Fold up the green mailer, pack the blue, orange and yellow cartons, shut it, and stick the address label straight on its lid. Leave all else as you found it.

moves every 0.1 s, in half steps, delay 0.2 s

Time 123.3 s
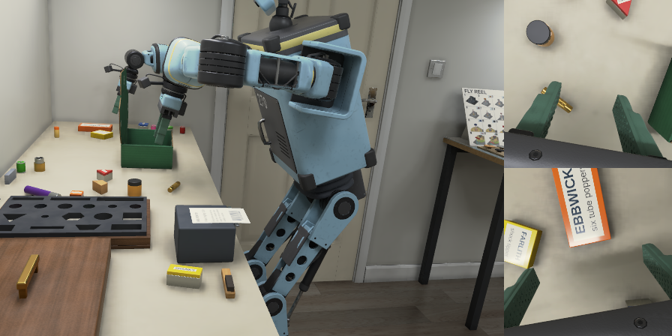C516 R370587711470595495483500599110e461529735 L442578559475597493475500597056e486517492

hold
hold
hold
R500498500
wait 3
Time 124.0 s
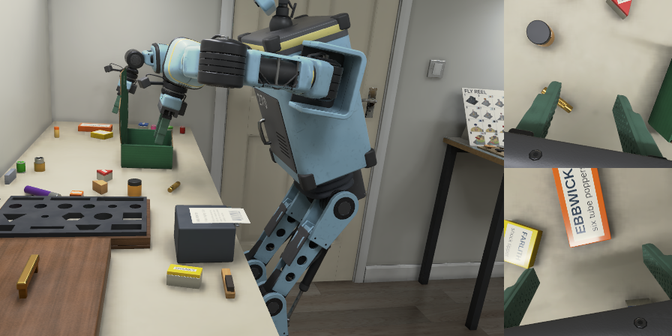C516 R370587711469595495483500599110e461528735 L442578559475597493475500597056e486517492

R480508499500500500492
R456518495500500500479
R435526489
R425530487500500500486
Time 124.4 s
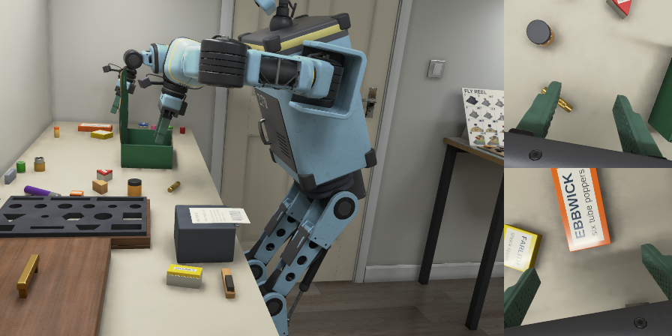C516 R367588711469595495483500599100e460528734 L442578559475597493475500597056e486517492

R433538489
R445546491
R468550497
R488550498
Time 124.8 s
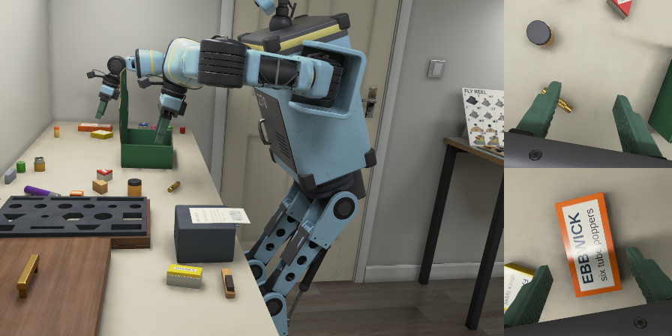C516 R353595708470595494483500599079e447533719 L442578559475597493475500597056e486517492

R498542502
R500532500
R500518502
hold
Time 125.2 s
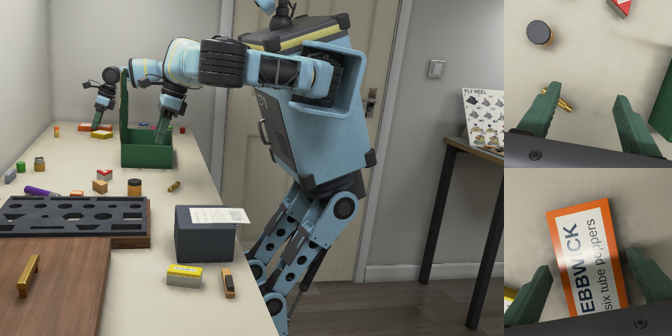C516 R350605708470595495483500599079e442538710 L442578559475597493475500597056e486517492

hold
hold
R500500500500500500497
hold
R500500500500500500497
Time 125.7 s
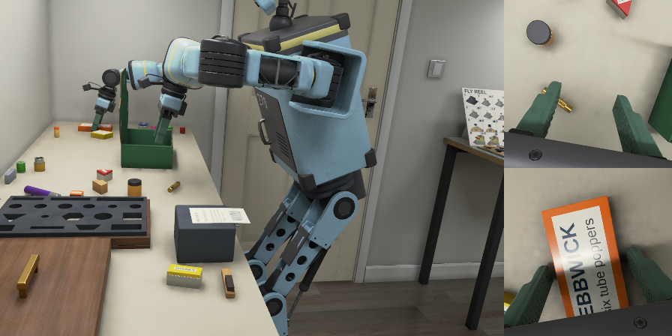C516 R350607708469595495483500599079e442540710 L442578559475597493475500597056e486517492

hold
R500500500500500500497
hold
R500500500500500500497
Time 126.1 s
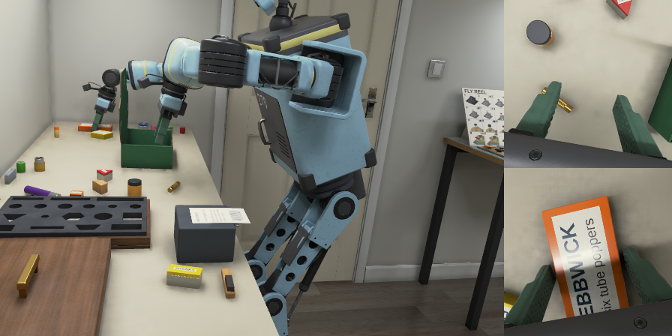C516 R350607708469595495483500599073e442540710 L442578559475597493475500597056e486517492

hold
R500500500500500500497
hold
R500500500500500500497
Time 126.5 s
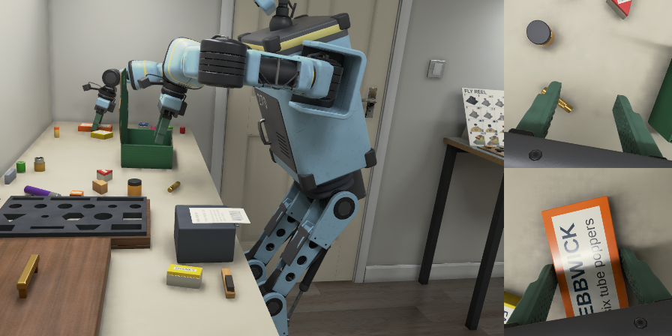C516 R350607708469595495483500599067e442540710 L442578559475597493475500597056e486517492

hold
R500500500500500500497
hold
R500500500500500500497
hold
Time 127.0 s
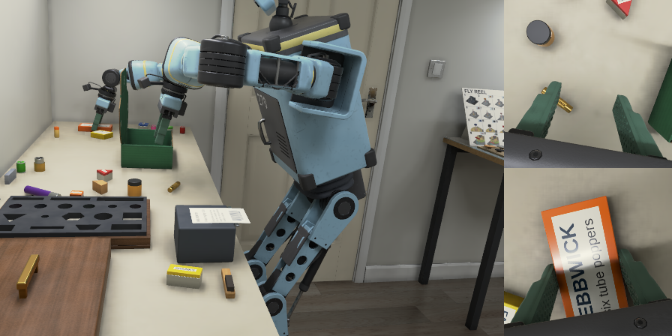C516 R350607708469595495483500599061e442540710 L442578559475597493475500597056e486517492

R500500500500500500497
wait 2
R500472500
R500442500
R502418498e506454525
R509410495
R531428487
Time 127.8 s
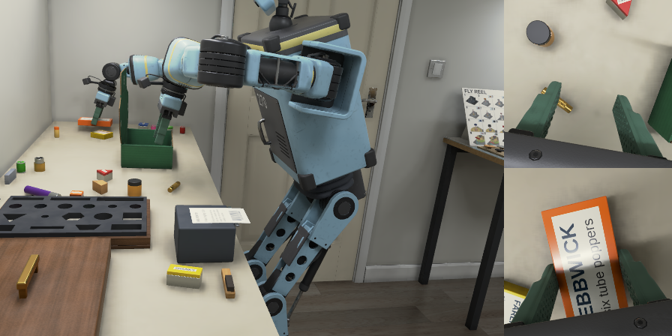C516 R350598708469595495483500599061e443537712 L442578559475597493475500597056e486517492

R553452476
R568470471
R581482463
R595494455
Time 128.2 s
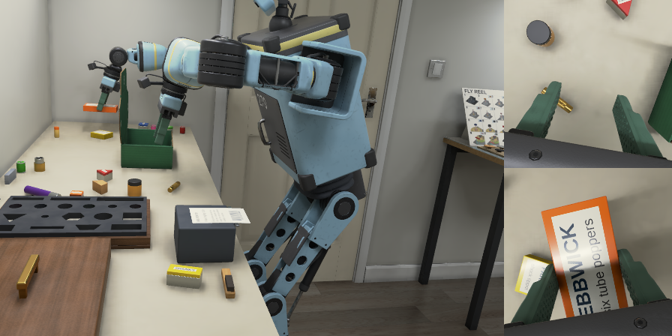C516 R358585704469595495483500599061e449529722 L442578559475597493475500597056e486517492

R606498451
R608498449
R610498448
R610500448500498498500
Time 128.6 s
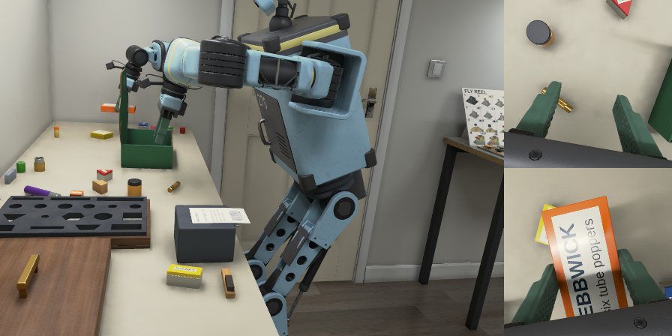C516 R379583695469595495483500599061e461527735 L442578559475597493475500597056e486517492

R610498448
R607496443
R592492426e502494502
R574486411e469490481
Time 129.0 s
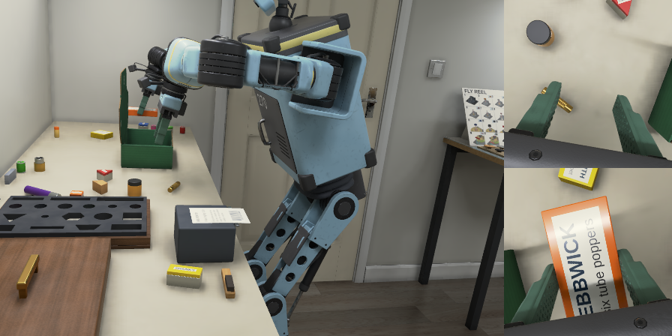C516 R403582683469595495483499598061e471527742 L442578559475597493475500597056e486517492

R556484396
R539488389
R515504387
R496518392
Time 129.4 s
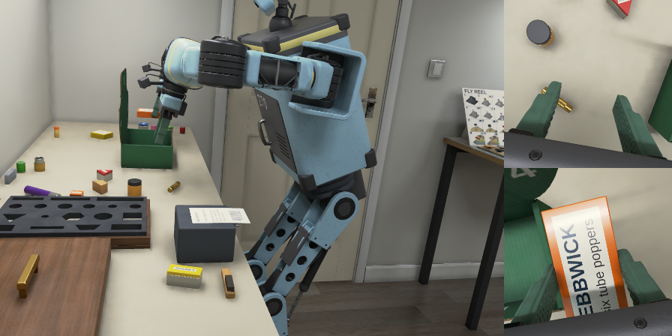C516 R419579663469595495483500598061e466526739 L442578559475597493475500597056e486517492

R489522409e432506422
R490520429500498500500e452504437
R493510460e475502467
hold
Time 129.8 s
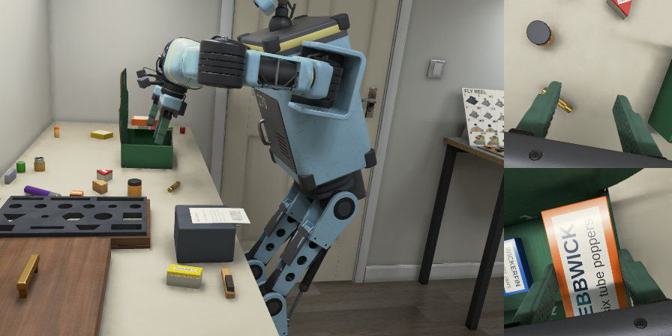C516 R418582641469595495482499598061e448527722 L442578559475597493475500597056e486517492

R500500500498500500500
hold
R500502500
R502516498
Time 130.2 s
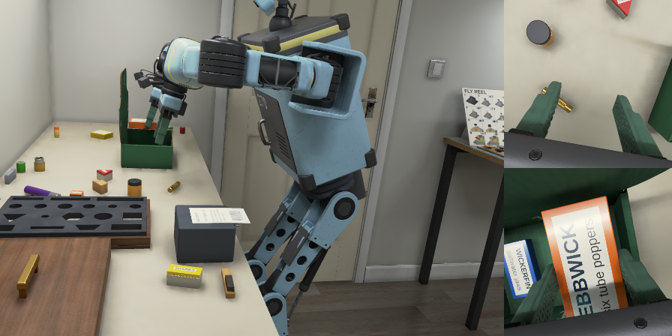C516 R418584638470595494482500598061e445527717 L442578559475597493475500597056e486517492

R505534497
R505550497
R502562500
R500568500
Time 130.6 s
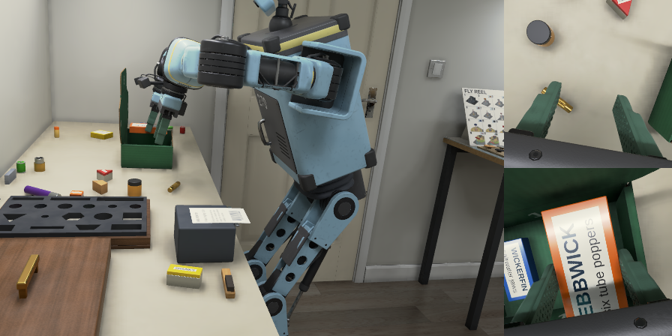C516 R418589638470595494482500598061e445529717 L442578559475597493475500597056e486517492

R500566500
R500548500e499516494
R500528500
R500514500
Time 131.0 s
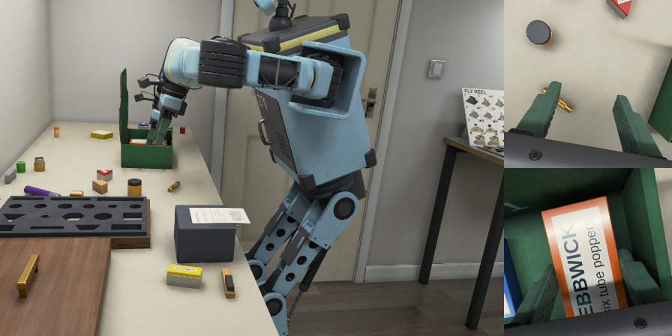C516 R418603638470595494482500598061e445537716 L442578559475597493475500597056e486517492

R502514500
hold
hold
hold
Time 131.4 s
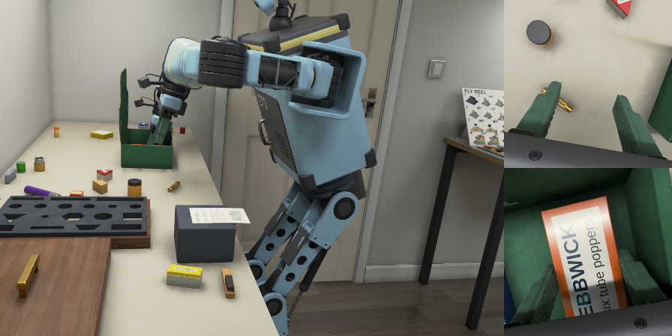C516 R418606638470595494482500598061e445538715 L442578559475597493475500597056e486517492

R500500500500500500509
R502496500
R502474500
R500450500
R500430502
